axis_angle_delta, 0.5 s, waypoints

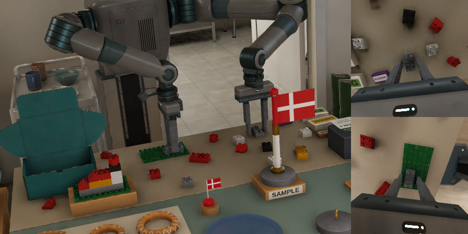R 540 -43 30, 0 -1 -100, -99 13 0, 50. L 565 264 20, 0 0 -100, -12 -99 0, 48. Base. Camera 2251 -619 832, -88 31 -36, 37 92 -10

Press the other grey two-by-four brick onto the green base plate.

right position: 7.7 -1.4 5.8; rotation: -0.02 -0.01 1.00 2.6
left position: -0.1 0.0 0.5; rotation: -0.62 0.78 -0.12 0.1; gripper: 2.1
base: 0.0 0.0 0.0
